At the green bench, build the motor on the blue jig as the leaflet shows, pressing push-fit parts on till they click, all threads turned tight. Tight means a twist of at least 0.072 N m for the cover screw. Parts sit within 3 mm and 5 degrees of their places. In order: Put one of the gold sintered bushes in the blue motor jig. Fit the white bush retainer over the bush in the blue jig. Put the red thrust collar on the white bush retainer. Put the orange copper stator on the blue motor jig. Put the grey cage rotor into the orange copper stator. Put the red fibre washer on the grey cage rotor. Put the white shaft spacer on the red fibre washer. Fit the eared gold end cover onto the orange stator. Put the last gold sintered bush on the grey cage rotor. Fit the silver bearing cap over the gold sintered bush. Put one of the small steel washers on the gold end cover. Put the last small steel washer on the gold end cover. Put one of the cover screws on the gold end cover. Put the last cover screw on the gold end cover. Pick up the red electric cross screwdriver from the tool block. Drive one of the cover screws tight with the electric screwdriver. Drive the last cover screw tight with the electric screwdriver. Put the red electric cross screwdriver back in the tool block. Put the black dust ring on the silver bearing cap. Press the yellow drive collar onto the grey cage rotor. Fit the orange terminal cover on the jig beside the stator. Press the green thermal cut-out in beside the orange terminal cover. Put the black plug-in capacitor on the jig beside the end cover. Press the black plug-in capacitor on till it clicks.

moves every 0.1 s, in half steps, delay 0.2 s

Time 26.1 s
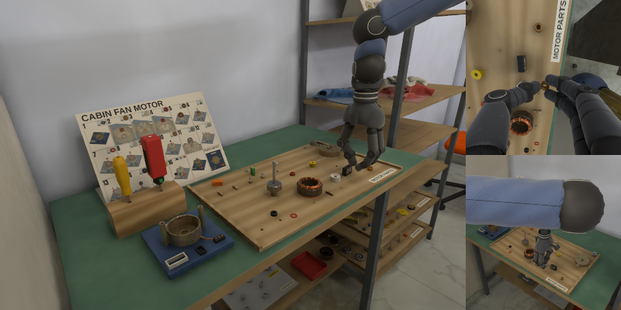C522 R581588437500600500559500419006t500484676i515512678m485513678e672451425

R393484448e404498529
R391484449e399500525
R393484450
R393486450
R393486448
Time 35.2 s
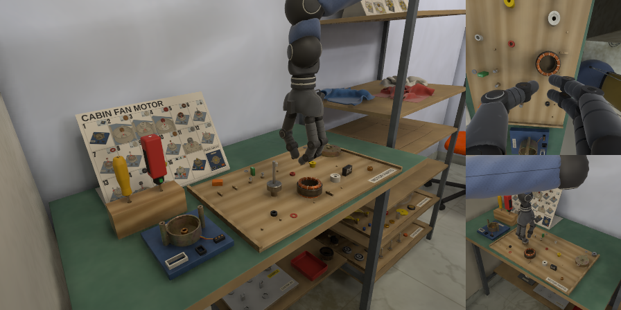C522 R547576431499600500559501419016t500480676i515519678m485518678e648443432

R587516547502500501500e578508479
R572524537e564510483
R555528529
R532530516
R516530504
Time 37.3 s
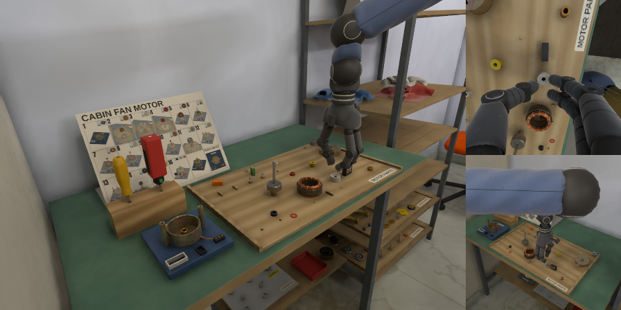C522 R573593445499600502558502419016t500480676i515519678m485518678e665451428

R501518498
R501510496
R499504496
hold
hold
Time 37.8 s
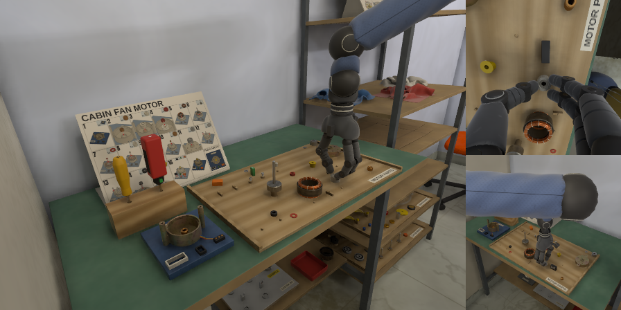C522 R573598445499600502558502419016t500480676i515519678m485518678e664454428

hold
Rt500501500i500498500m500499500
R501496496497500501500t500504499i500496499m500497499
Rt500508497i500494498m500494498
Rt500509497i500493498m500493498
Rt500507497i500494498m500494498
hold
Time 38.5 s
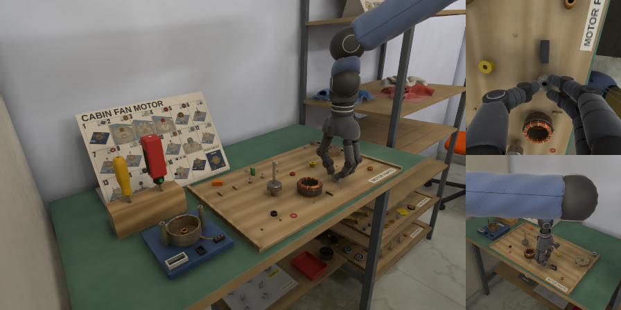C522 R573599445498600501558502419006t500486675i515514677m485514677e665454428

hold
Rt500504499i500496499m500496499
Rt500501500i500499500m500499500
R501496498t500496501i500503501m500503501
Rt500494502i500505501m500505501
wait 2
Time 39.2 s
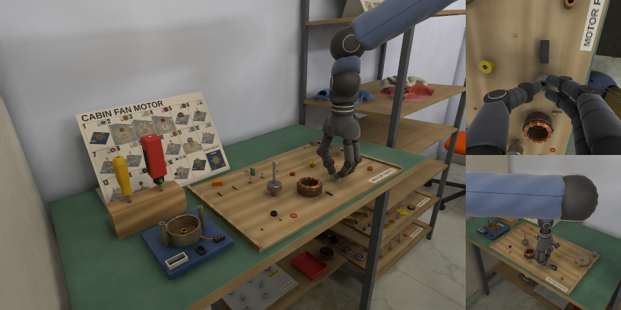C522 R573598445499600501558502419008t500484675i515515678m485515677e665454428

R499494496
R499482496e497490501
R499468497t500499500
R499452497
R499448497
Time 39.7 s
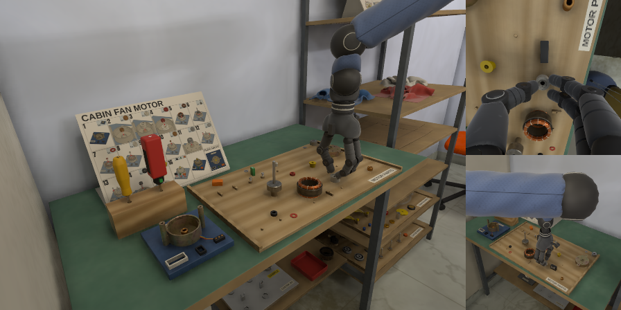C522 R573595445498600501558502419016t500480677i515519678m485518678e666452428

R499462497
R499484497t500501500
hold
hold
hold
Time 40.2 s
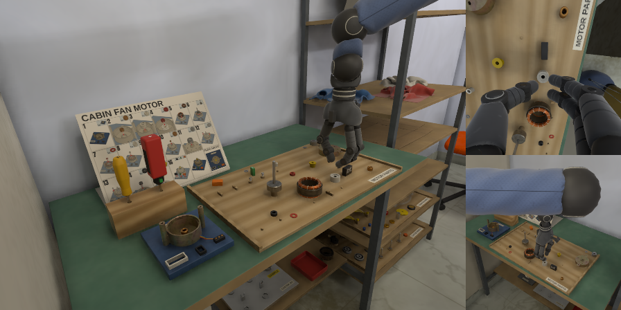C522 R573588445498600501558502419016t500480677i515519678m485518678e668449427

hold
R501506496503498499500
R501516498
R499526497
R499530497
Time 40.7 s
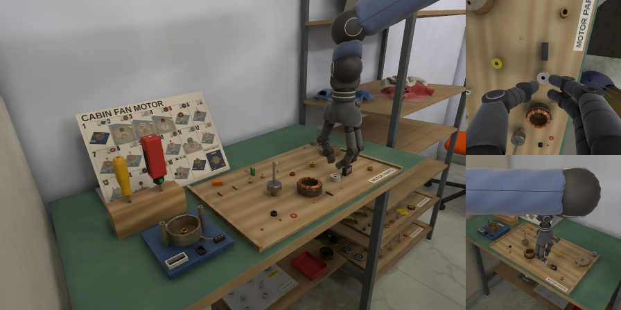C522 R574590445499600502559502419016t500480677i515519678m485518678e667450427

R499528497
R499524497e490512503
R499516496
R499508497
R499504497
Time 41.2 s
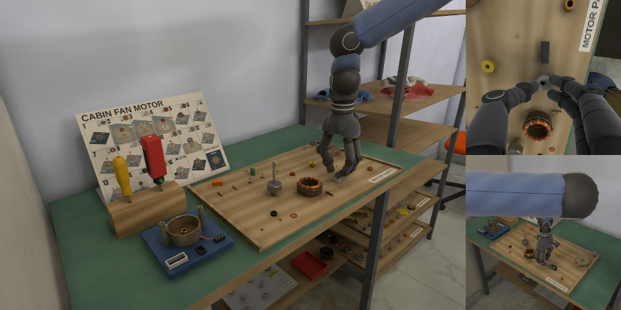C522 R573598445499600502559502419016t500480677i515519678m485518678e664453428

hold
Rt500499500
hold
Rt500501500
Rt500504499i500497499m500498499
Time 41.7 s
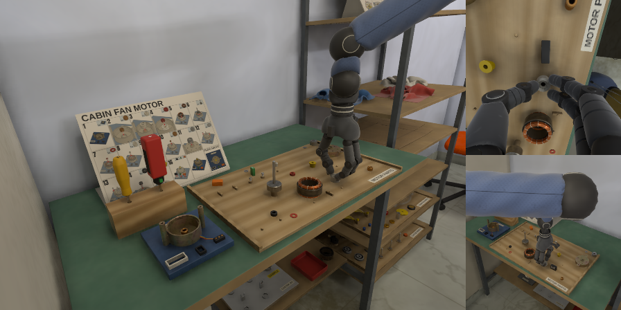C522 R573599445499600502559502419016t500480677i515519678m485518678e664453428

R499496496t500507498i500495499m500496499
Rt500508497i500493498m500493498
Rt500507497i500494498m500494498
Rt500506498i500495498m500494498
Ri500495498
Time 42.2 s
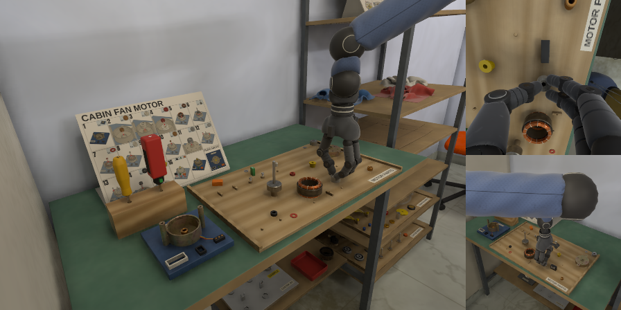C522 R573599445499600502559502419006t500487675i515514677m485515677e664453428

hold
hold
R499484497
R498470495
R488454491
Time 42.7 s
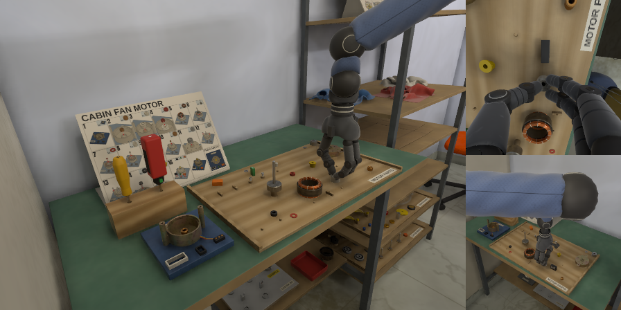C522 R573598445499600502559502419005t500486675i515514677m485515677e665453428

R474446484
R455442471
R435444461e455476513
R419450453e432480518
R407458447e418486519
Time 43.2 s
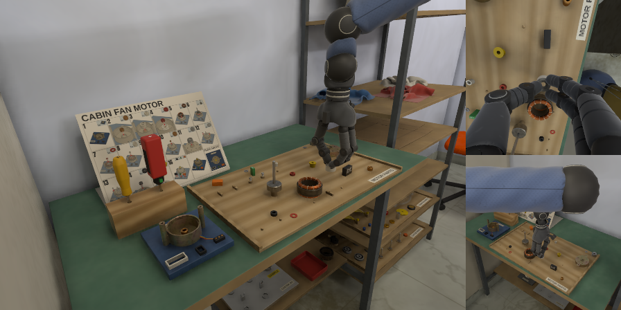C522 R564585440498600502559503419005t500486675i515514677m485514677e660447429

R405468444e415492518
R404476442e409496516
R404478442e408494513
R402482441e405500510
R402482443e400500506
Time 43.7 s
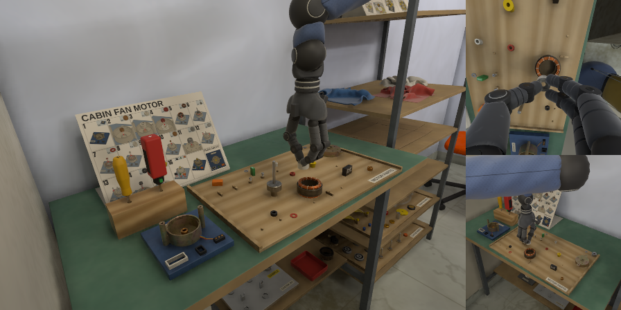C522 R539577426499600502559502419005t500486675i515514677m485515677e636444434

R400482442e401504502
R400482442e403502498
R402484441e402504494
R402478443e401496491
R402482441e400498487
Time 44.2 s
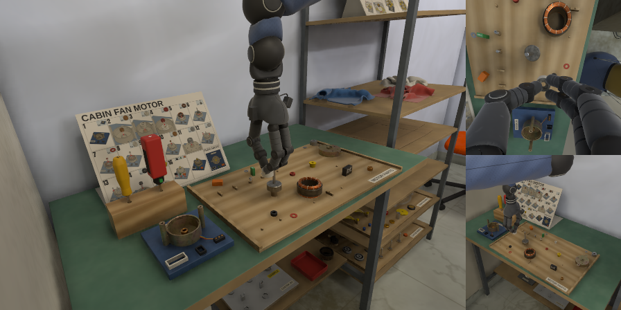C522 R512573411499600502559502419005t500486675i515514677m485514677e609443434

R402484441e402500483
R402488441e402508477
R400488442e398508471
R402498441e402512471
R407504447
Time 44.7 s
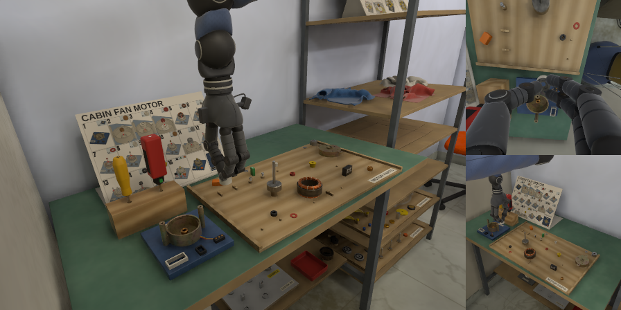C522 R488570398499600502559502419005t500486675i515514677m485514677e586443430

R416522450
R440542461
R460544475
R483544488
R494534493
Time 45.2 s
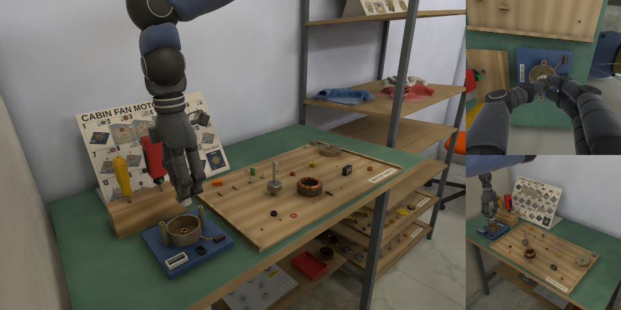C522 R466577385500600502559502419005t500486675i515514677m485514677e560450421

R499518497
hold
hold
hold
R499506496
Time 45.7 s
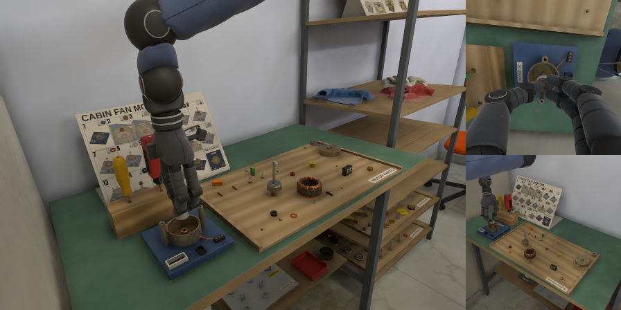C522 R466582385499600502559502419005t500486675i515514677m485514677e559454420

R499516497500502500500
R501524498
R499526497
R499524496
R499520496
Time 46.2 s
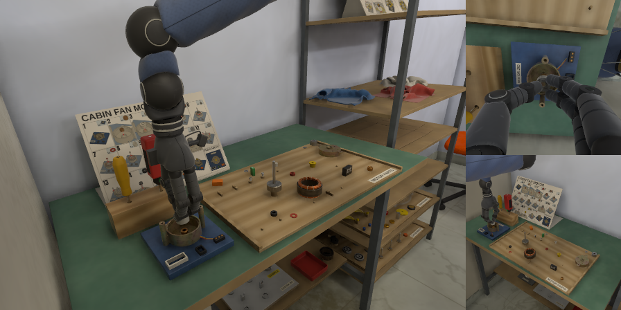C522 R465587385499600502558502419005t500486675i515514677m485514677e558457420

R501514496
R501510498
R501508498
R499506497
R499506497
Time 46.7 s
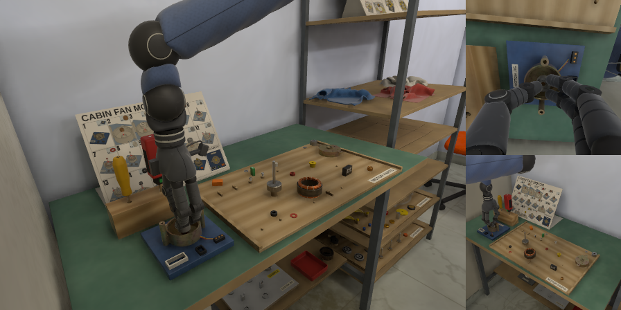C522 R466591385499600502558502419005t500486675i515514677m485514677e558460419

R499504496
R501504496
R501504498
R499506497
R499504496
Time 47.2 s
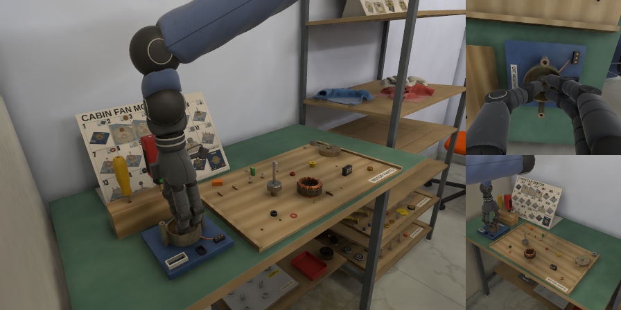C522 R466593385499600502558502419005t500486675i515514677m485514677e558461419

R499502496
hold
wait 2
R499500497
R499502497
R501504498
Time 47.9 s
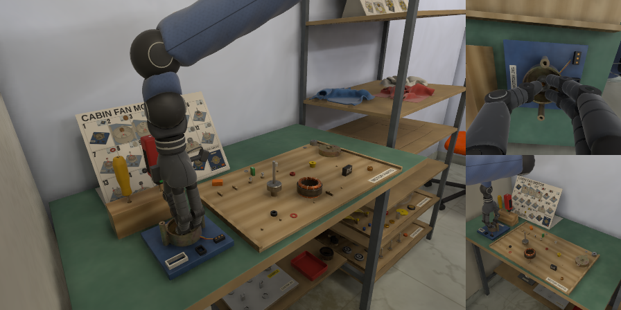C522 R465594385499600502558502419005t500486675i515514677m485514677e557462419

R501506498
R499508497
R499510497
R501514498
R501516496
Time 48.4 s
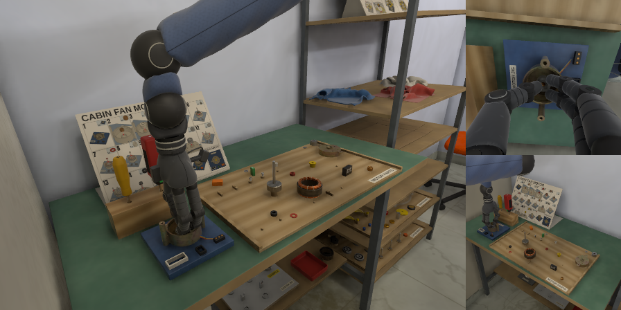C522 R465594385499600502558502419005t500486675i515514677m485515677e557462419

R501516496
R499516496
hold
hold
R501504496t500504499i500495499m500495499
